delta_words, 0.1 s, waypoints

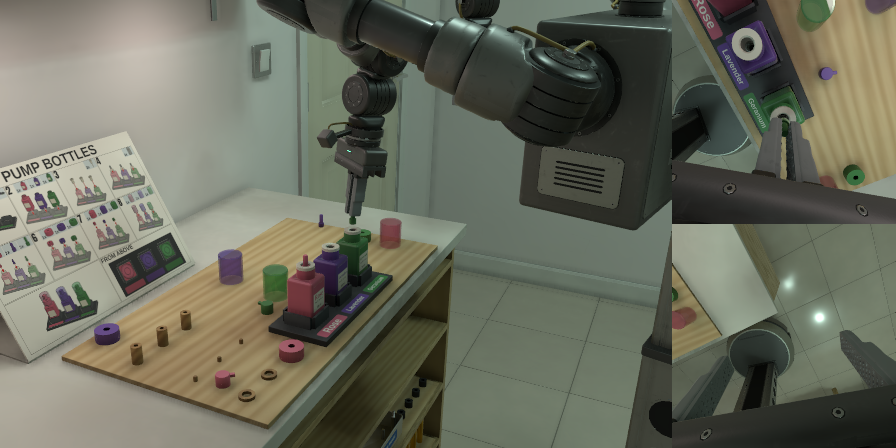R 309 296 1595, 0 100 0, 64 0 77, 110. L 34 431 1208, -12 99 -6, -44 0 90, 7. Base. Camera 595, 0 36 93, 100 0 0

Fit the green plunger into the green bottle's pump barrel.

R down 1 L down 14 tipaway 0 close 7 B500500500
